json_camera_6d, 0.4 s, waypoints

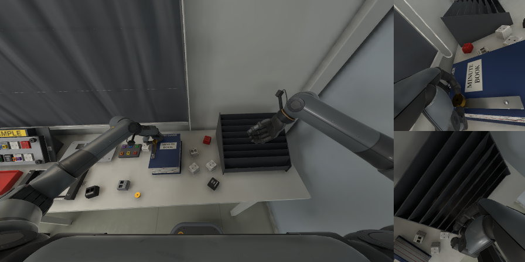R 249 11 600, -87 34 36, 50 54 68, 13, tips 17 32 123, 25 62 125, 6 61 125, -14 62 121. L -239 62 756, 0 64 77, -83 43 -36, 8, tips 16 -28 107, 25 -62 109, 6 -44 68, -13 -40 60. Base. Head 0 50. Camera 722, 0 -64 -77
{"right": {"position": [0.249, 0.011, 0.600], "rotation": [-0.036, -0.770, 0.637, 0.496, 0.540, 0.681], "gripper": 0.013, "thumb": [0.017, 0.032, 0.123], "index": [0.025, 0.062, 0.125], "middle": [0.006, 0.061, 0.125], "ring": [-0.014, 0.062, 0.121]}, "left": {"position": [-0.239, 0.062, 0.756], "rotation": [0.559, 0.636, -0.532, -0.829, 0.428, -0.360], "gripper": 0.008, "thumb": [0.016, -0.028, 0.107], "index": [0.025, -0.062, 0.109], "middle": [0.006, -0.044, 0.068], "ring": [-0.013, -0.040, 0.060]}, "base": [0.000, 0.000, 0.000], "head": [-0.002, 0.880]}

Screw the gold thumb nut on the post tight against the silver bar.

{"right": {"position": [0.249, 0.011, 0.601], "rotation": [-0.036, -0.771, 0.636, 0.496, 0.538, 0.682], "gripper": 0.014, "thumb": [0.017, 0.032, 0.123], "index": [0.024, 0.062, 0.125], "middle": [0.006, 0.061, 0.125], "ring": [-0.014, 0.062, 0.121]}, "left": {"position": [-0.234, 0.062, 0.755], "rotation": [-0.166, 0.760, -0.629, -0.986, -0.124, 0.111], "gripper": 0.000, "thumb": [0.018, -0.030, 0.106], "index": [0.025, -0.059, 0.108], "middle": [0.006, -0.044, 0.065], "ring": [-0.013, -0.040, 0.060]}, "base": [0.000, 0.000, 0.000], "head": [-0.002, 0.880]}
